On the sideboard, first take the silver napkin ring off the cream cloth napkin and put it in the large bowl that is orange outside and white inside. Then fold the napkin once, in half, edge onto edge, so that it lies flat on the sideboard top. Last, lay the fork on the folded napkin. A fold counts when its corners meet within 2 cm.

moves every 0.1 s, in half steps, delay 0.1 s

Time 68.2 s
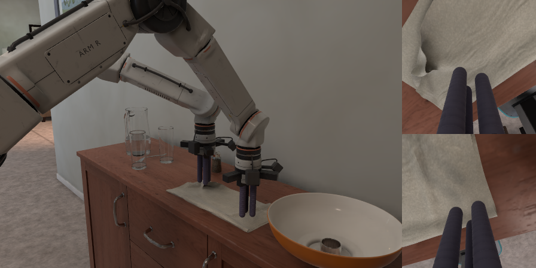C513 R533610458500600501592500460016e479479408 L507604501500600500520500402015e414505500

R497526500 L505542504
R497516500 L500540513
R497506500 L495524525
L493508536
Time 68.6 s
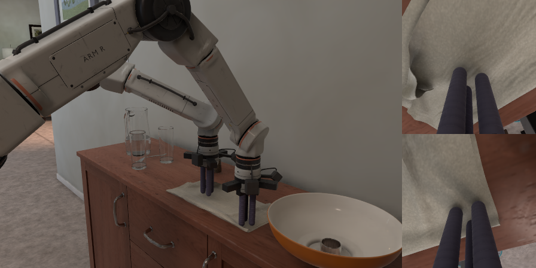C513 R534614458500600500592500460016e480481409 L508613503500600500520500402015e416511499

L493500544
L493500544
L493498544
L496496544
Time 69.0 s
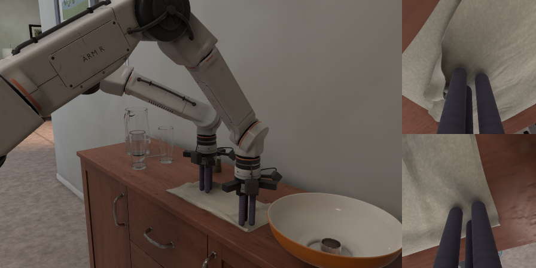C513 R534614458500600500592500460016e480482410 L507613514500600500520500402015e415514502

L495498543
L495500543
L496498544
L496496544
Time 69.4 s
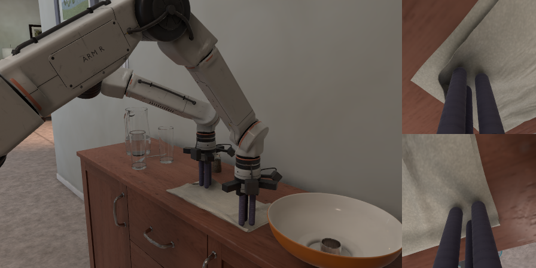C513 R534614458500600500592500460016e480482410 L507613522500600500520500402015e415517504

L495498543500500500500
L496498544
L498498543501500498500
L498498543504500495500
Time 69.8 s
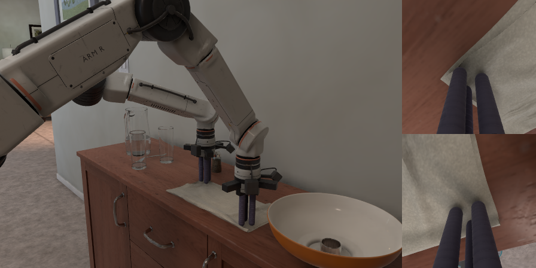C513 R534614458500600500592500460016e480482410 L507613534500600500520500402015e415524504

L498498543504500495500
L498496543502500494500
L497492537
L495482530503500497500
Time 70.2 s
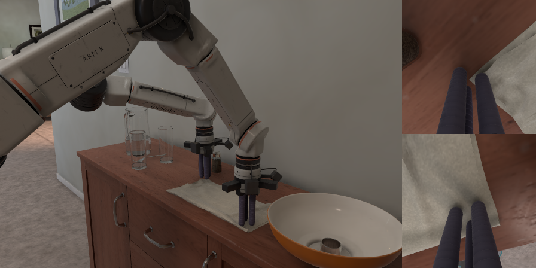C513 R534614458500600500592500460016e480481410 L507613543504600502520501402015e415528504

L494460510
L487440494501500498536
L477446478500500500500e474444530
L466466466499500504540
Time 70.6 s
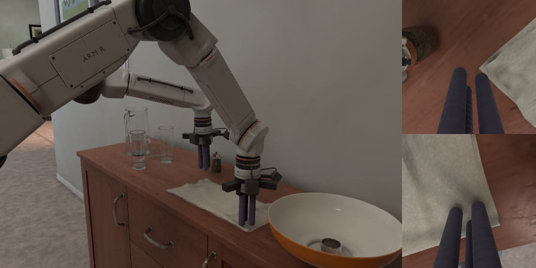C513 R534614458500600500592500460016e480481410 L505603543504600503520502402026e411517509

L460476458496498505540
L457478452496498505540
L461482459496500505534
L471486470
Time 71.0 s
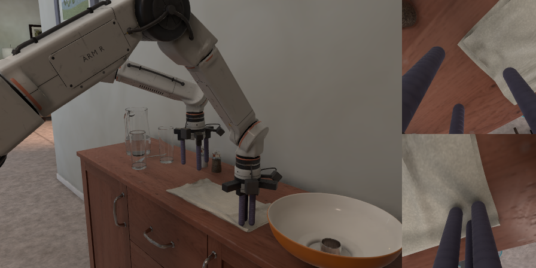C513 R533614458500600500592500460016e480482410 L497598534501600501520500402100e403505513

L483492483
L492496493500500503500
hold
hold
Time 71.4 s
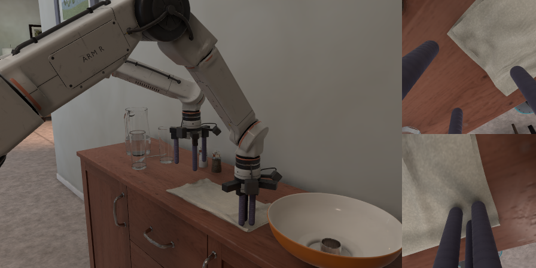C513 R534614458500600500592500460016e480482410 L495598532500600501520501402100e402502513

R495490496 L493488502498508499497
R495476496 L488476505498518499491
R493452496 L482464511500528500500
R489432491 L478458513500536500486
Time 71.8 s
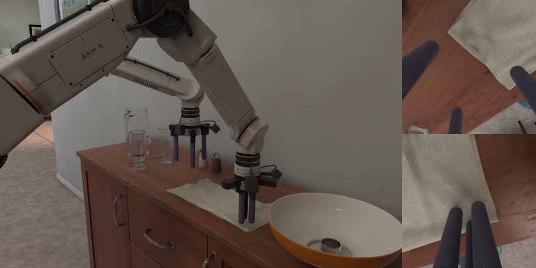C513 R533609457500600500592500460016e479478408 L493593533500600500508500400091e399500515

R486426483 L474454512500538500500e477496520
R485428474500500500508 L475454513500538500494
R480432459e472454471 L476458516500538500500
R471436441499500502517 L477460517500538500495
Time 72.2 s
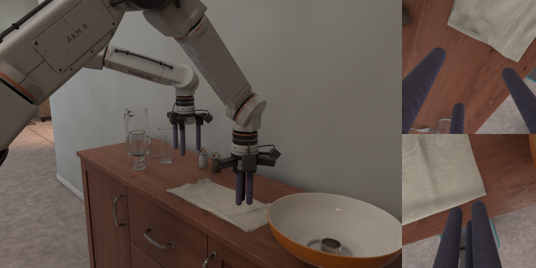C513 R530593451501600501591500460016e472466401 L488584537501600500478500402080e393497520

R466442429 L476462519500538500500
R466446420499500502509 L475464520500536500495
R464450419 L475468523500536500500
R464452419499500502509 L475472526502538501500
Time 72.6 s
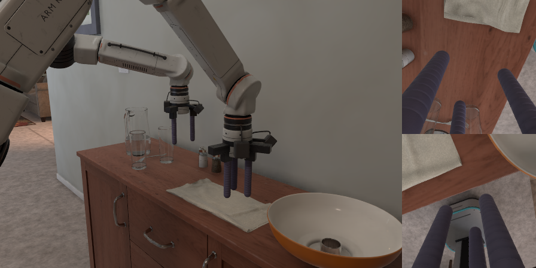C513 R522581435500600501592500460041e463453387 L483576542501600500451500413070e387495523

R465452418 L475476529502538501500
R465450418497500500507 L475478529500538500495e484516518
R467454424 L474482530500538500500
R469460434 L473484535500536500500
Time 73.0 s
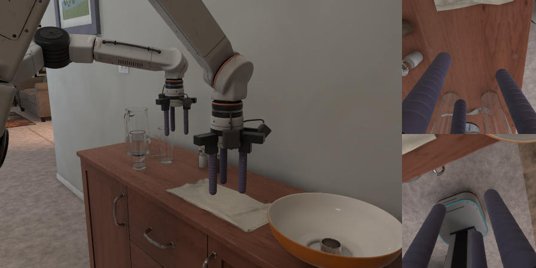C513 R515571418500600500591500460056e453444373 L478572548500600500427500431065e381496527

R479472453 L474486536500536500500
R488482471500500500500 L474490536500538500496
R495492485 L475492539500538500500
R498496496499500502503 L473494540500538500497
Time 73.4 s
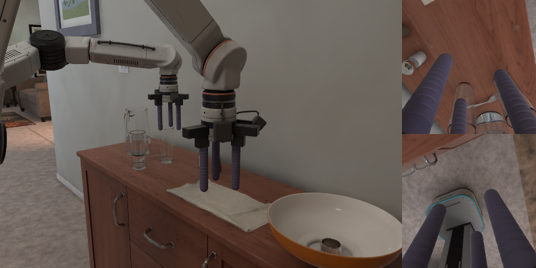C513 R512567410501600501591500460056e447442366 L472569557500600500411500455061e377498530

R498498499 L473494540500538500500
L473494540500538500500e491524513
L472492539500536500500e492524512
L472494539502536501496e491520508
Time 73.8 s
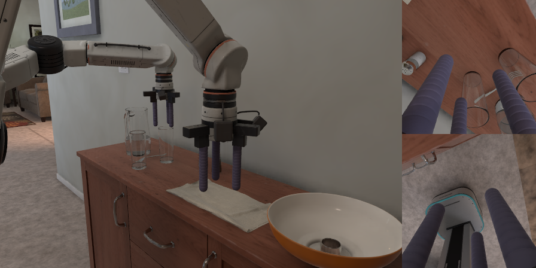C513 R512567410500600500592500460059e448442366 L467568566500600499401500483058e373502533

L472494539502538501500
L475494539500538500497
L475496539500538500500
L472498539500538500500
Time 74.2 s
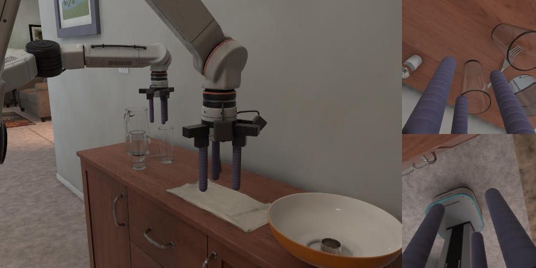C513 R512567410500600500591500460059e448442366 L462568574500600500400500509051e371504535

L472498539501538498500
L472500539503538500500
L472500539503536500500
L470502541504536501497
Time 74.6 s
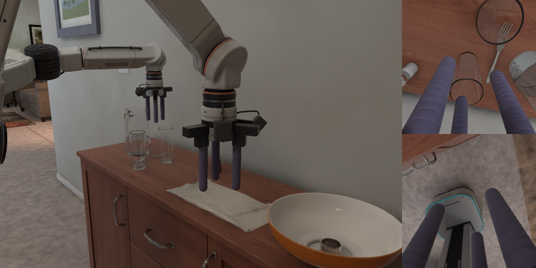C513 R512567410500600500591500460059e448442366 L455568585500600500409500540051e368508537

L470502541504538501500e499524507
L472502539504538501496
L470506541504538501500
L470506538503536500500
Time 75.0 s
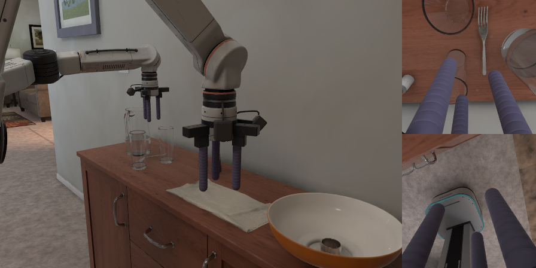C513 R512567410500600500591500460059e448442367 L449569594500600503424498565047e366511538

L477504530503530500500
L483502523503522500500
L491498511502512501500
hold
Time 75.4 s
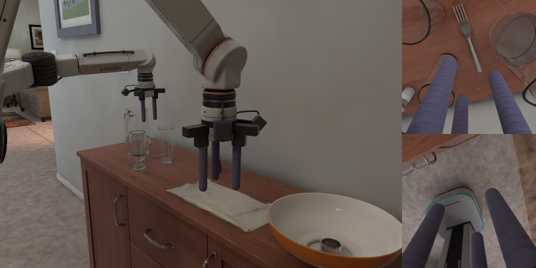C513 R512567411500600500591500460059e448442366 L445570600500600504437497577047e365513539

hold
L498498496
hold
hold
L498498496
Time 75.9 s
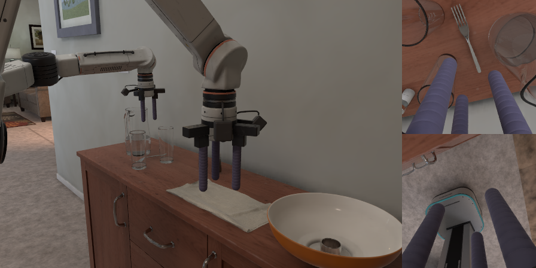C513 R512567411500600500592500460059e448442367 L445570600500600505437497577047e365513539

R501498496 L500496494
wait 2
R498500499
hold
L498504499
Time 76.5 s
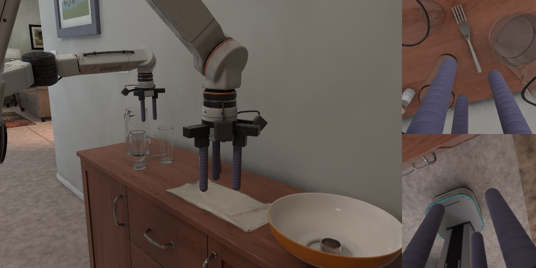C513 R512567410500600500591500460059e448442366 L445570600500600505437497577047e365513539

L495516503502500501500
L491530508504500501500
L488544511504502501500
L488554511503502503500
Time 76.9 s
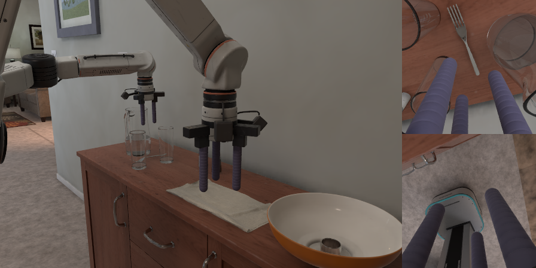C513 R512567410500600500591500460059e448442366 L443577602499600507437494578047e364515540

L492560506e504534501
L497562500e506540502
L498560499
L498560499
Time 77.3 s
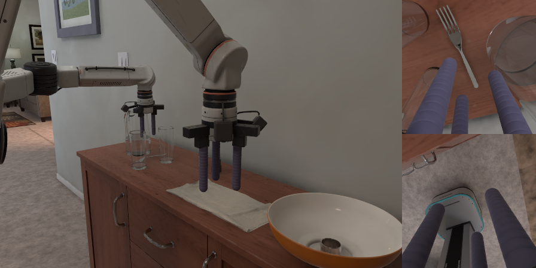C513 R512567410500600500591500460059e448442366 L443591603498600507437493578047e364522541

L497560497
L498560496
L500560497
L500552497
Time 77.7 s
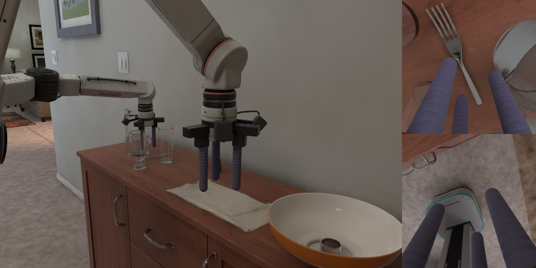C513 R512567410500600500591500460059e448442366 L442605603498600507437493578047e364528541

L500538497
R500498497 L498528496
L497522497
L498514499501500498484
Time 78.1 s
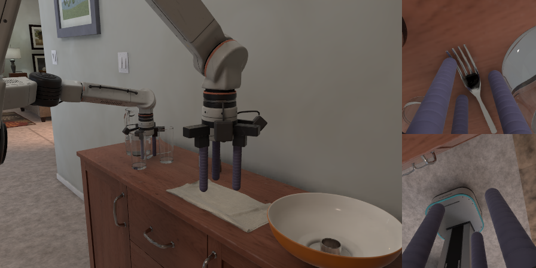C513 R512567410500600500592500460059e448442366 L442613603498600507437493578047e365531540

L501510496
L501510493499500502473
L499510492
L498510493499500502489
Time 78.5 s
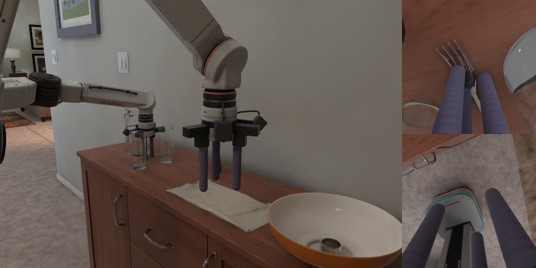C513 R512567410500600500591500460059e448442367 L443613603499600508437493578021e365531540

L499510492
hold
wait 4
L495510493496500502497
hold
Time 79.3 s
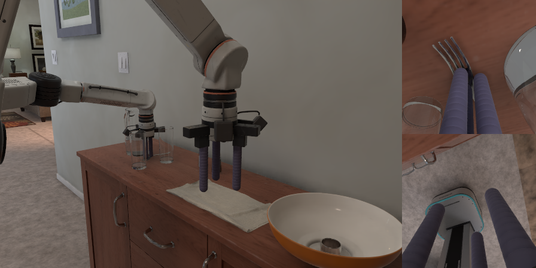C513 R512567410500600500591500460059e448442366 L443612603499600509437493577011e365530540

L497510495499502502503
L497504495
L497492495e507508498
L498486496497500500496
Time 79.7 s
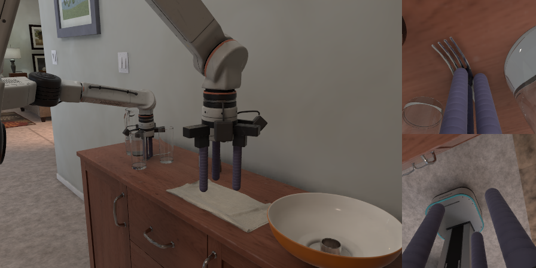C513 R512567410500600500591500460059e448442366 L443612602499600509438493578014e365530540

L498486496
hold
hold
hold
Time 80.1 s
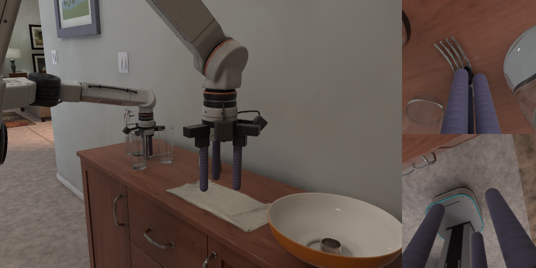C513 R512567410500600500591500460059e448442366 L443611602499600507438494578010e364530541

L506498500501502493500
L514500502505502485500
L517500504506502481500
L517502504505502478500
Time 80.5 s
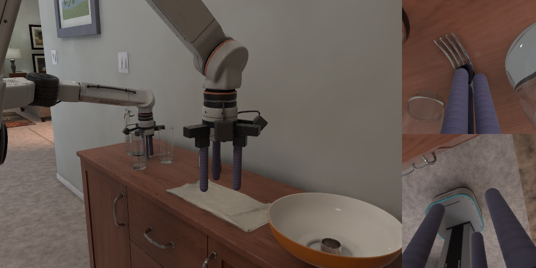C513 R512567410500600500592500460059e448442366 L445611603504600509438496578010e362531541

L511506502503502484500
L504510498
L500508494497500500500
L496508489493498505500
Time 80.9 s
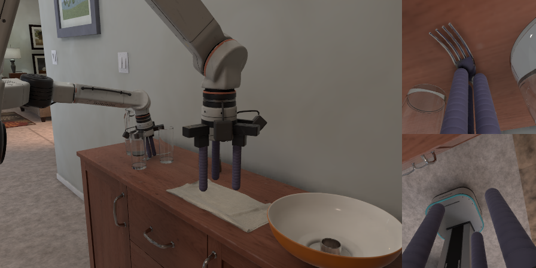C513 R512567410500600500591500460059e448442366 L447612603515598511439500579010e357531542

L493508484489498509500
L490506478487498512500
L487504475484496513500
L485504474484494513500
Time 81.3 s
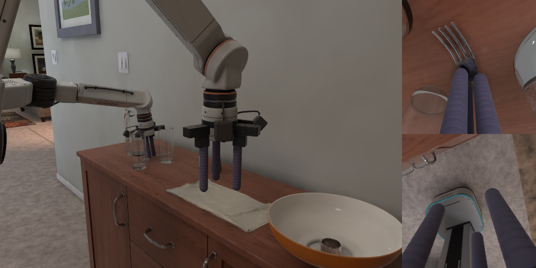C513 R512567410500600500591500460059e448442367 L446612601509600504437503578011e363532541

L487504475484496513500
L487504478484496513500
L490504481488496511500
L492504485491498508500
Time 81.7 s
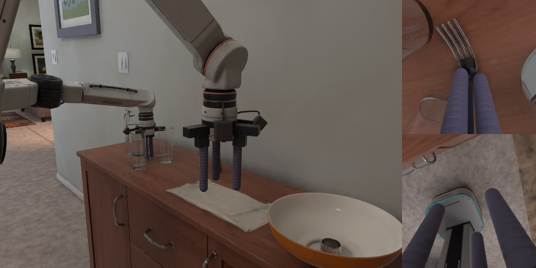C513 R512567410500600500591500460059e448442366 L444611597501600493434506575011e369532539

L494498489
L494490495499500502522
L495488506507500501500
L495488515513502498532
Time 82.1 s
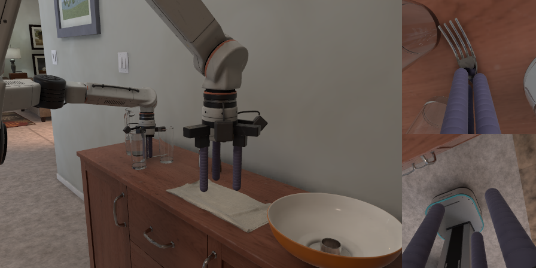C513 R512567410500600500592500460059e448442366 L444611596499600491434506574022e369531539

L495492515513502498500
L495496512510502498500
hold
L497496500503500500500
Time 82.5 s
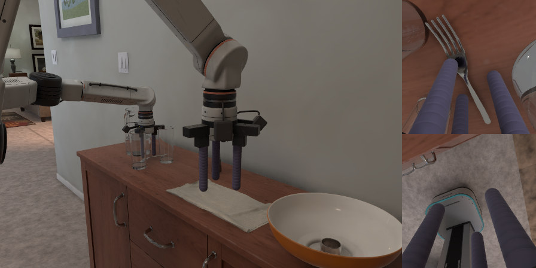C513 R512567410500600500591500460059e448442366 L443610599500600499435500576044e365530540

L500496497
hold
L500498497
L501504498
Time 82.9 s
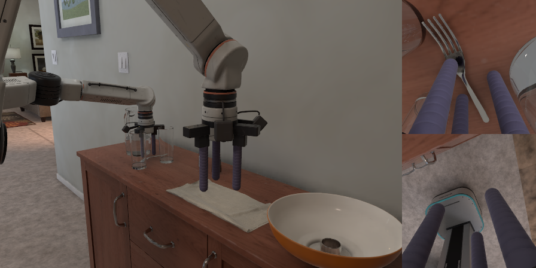C513 R512567410500600500591500460059e448442366 L443610599500600500435500576044e365530540

L501510498500500500497
L501514498
L500514500e517522496
L498514499
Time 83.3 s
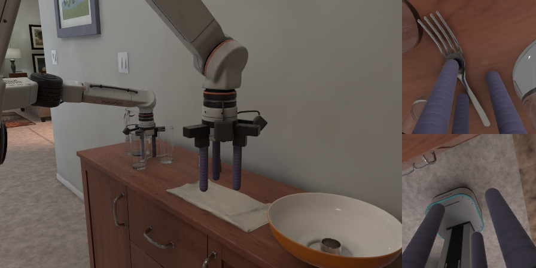C513 R512567410500600500591500460059e448442366 L444613600500600500435500576041e367532540

L498512499500500500493
L500504497
L500498494500500500490
hold
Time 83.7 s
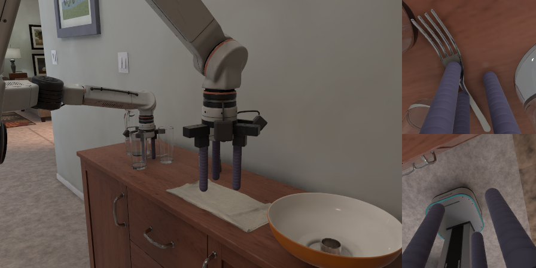C513 R512567410500600500592500460059e448442366 L444614600500600500435500576025e367533540

L501500496
L501500496500500500493
hold
L500498494
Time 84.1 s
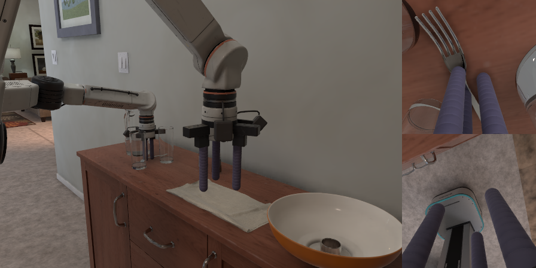C513 R512567410500600500591500460059e448442366 L444614600500600500434500576019e367533540

L500498494500500500492
hold
hold
hold
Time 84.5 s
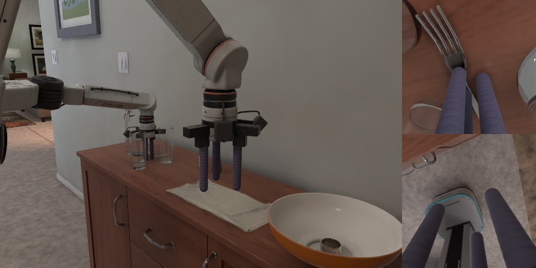C513 R512567410500600500591500460059e448442366 L444614599500600500434500576017e367533540

hold
L500500497500500500505
hold
hold
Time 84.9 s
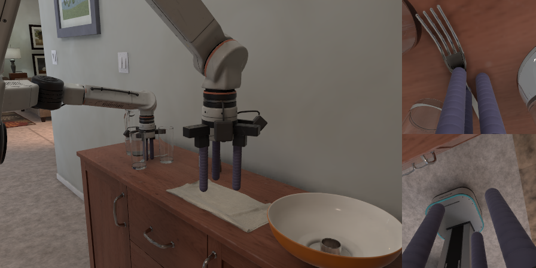C513 R512567410500600500592500460059e448442366 L444614599500600500434500576017e368533540

L497498497
L497492497
L497484497
L500474497
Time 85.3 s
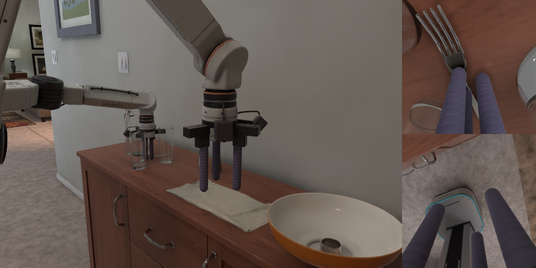C513 R512567410500600500591500460059e448442366 L444613599500600500435500576017e367532540

L498466496
L497458497
L497454497
L498462496
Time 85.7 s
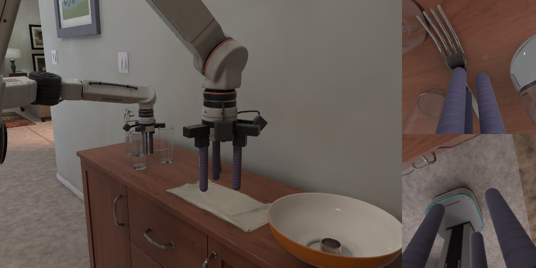C513 R512567410500600500591500460059e448442366 L444605599500600500434500576017e365528540

L498474496
L497486497
hold
hold
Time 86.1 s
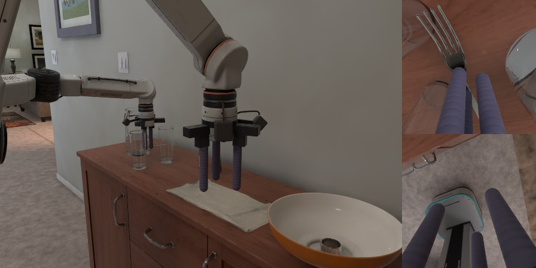C513 R512567410500600500591500460059e448442366 L444602599500600500434500576017e365527540

hold
L500484497
L500466497
L497442497
L496422499e504474495
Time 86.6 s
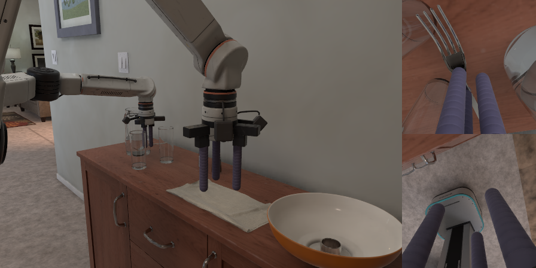C513 R512567410500600500591500460059e448442366 L444598599500600500435500576017e364523541

L496410499e510474495
L497410497
L501410496
L506414487500498500500
